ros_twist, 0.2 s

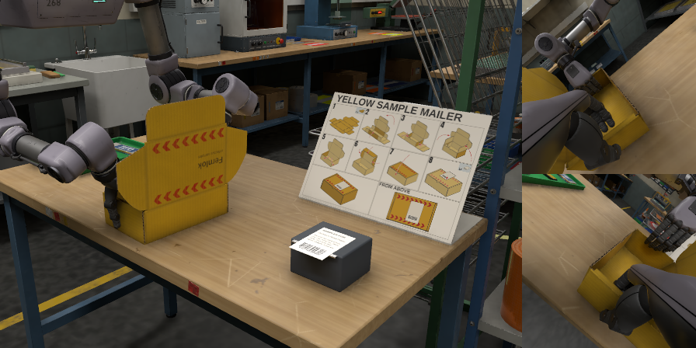R 303 -90 823, -1 -15 -99, -6 99 -15, 4, tips 15 37 124, 21 57 125, 5 55 124, -11 53 121, -29 52 109. L 319 152 883, 1 6 -100, 10 99 6, 29, tips 15 -25 124, 22 -69 125, 5 -69 125, -13 -69 121, -33 -70 109. Base. Camera 1269 -757 1342, -60 73 -33, 77 64 0

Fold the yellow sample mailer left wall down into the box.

right_twist: {linear: {x: 0.000, y: 0.000, z: 0.000}, angular: {x: 0.00, y: 0.00, z: 0.00}}
right_gripper: {position: 0.000}
right_thumb: {thumb_x: 0.000, thumb_y: 0.000, thumb_z: 0.000}
right_index: {index_x: 0.000, index_y: 0.000, index_z: 0.000}
right_middle: {middle_x: 0.000, middle_y: 0.000, middle_z: 0.000}
right_ring: {ring_x: 0.000, ring_y: 0.000, ring_z: 0.000}
right_little: {little_x: 0.000, little_y: 0.000, little_z: 0.000}
left_twist: {linear: {x: 0.003, y: 0.065, z: 0.074}, angular: {x: 0.11, y: -0.01, z: 0.08}}
left_gripper: {position: 0.029}
left_thumb: {thumb_x: 0.000, thumb_y: 0.000, thumb_z: 0.000}
left_index: {index_x: 0.000, index_y: 0.000, index_z: 0.000}
left_middle: {middle_x: 0.000, middle_y: 0.000, middle_z: 0.000}
left_ring: {ring_x: 0.000, ring_y: 0.000, ring_z: 0.000}
left_little: {little_x: 0.000, little_y: 0.000, little_z: 0.000}
cmd_vel: {linear: {x: 0.000, y: 0.000}, angular: {z: 0.00}}
